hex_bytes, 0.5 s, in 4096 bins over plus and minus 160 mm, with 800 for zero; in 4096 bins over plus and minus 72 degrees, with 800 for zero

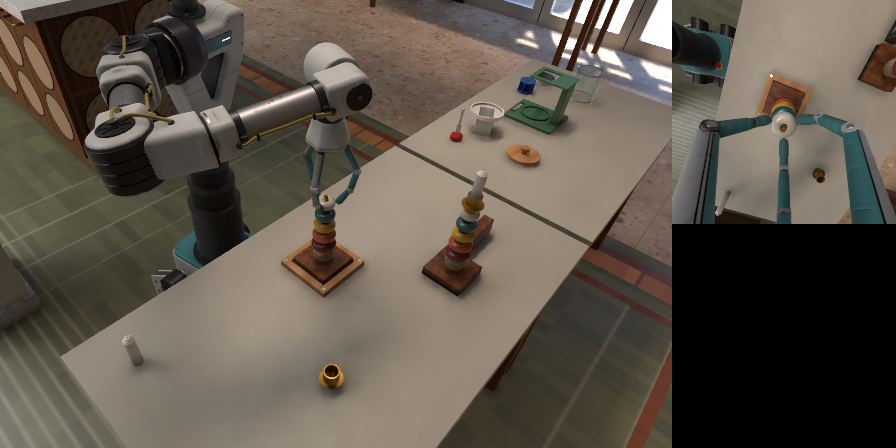R 8 653 778, 0 100 0, 62 0 -78, 40, tips 0 -28 199, 24 14 200, -21 12 200. Base. Camera 864, 3 68 73, 100 -5 0

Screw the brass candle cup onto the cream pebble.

474B328568027FF840ABC8007B280E84B82C8027868447FD800800800
